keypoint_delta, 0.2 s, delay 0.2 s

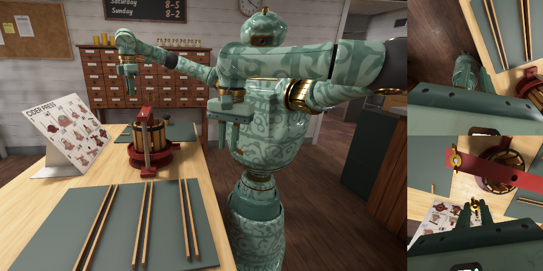R -320 141 892, 0 100 0, 60 0 -80, 21. L 69 214 490, 0 100 0, -89 0 46, 22. Base. Camera 442, 1 36 93, 100 -2 0

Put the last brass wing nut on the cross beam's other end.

R562499402513501483489501517 L500500500 B500500500
